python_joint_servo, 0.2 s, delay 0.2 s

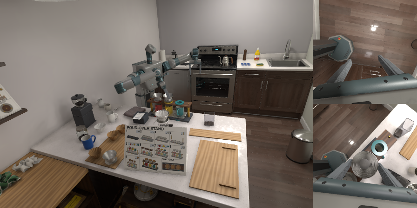R joints 101 58 -80 122 -78 83 10, 532 -228 225, 19 28 -94, 83 -56 0, 101. L joints 120 76 -92 128 113 -106 7, 401 401 247, 0 0 -100, 75 66 0, 104. Torso joints 728. Base. Camera 1628 -1341 923, -67 59 -45, 69 72 -10
right.servo_j([1.763, 1.018, -1.405, 2.130, -1.367, 1.448, 0.170])
right.gripper.move(0.101)
left.servo_j([2.090, 1.323, -1.604, 2.230, 1.969, -1.853, 0.118])
left.gripper.move(0.104)
torso.move(0.728)
base.move(0.000, 0.000, 0.000)

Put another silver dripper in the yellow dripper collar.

right.servo_j([1.747, 1.024, -1.409, 2.142, -1.384, 1.435, 0.171])
right.gripper.move(0.091)
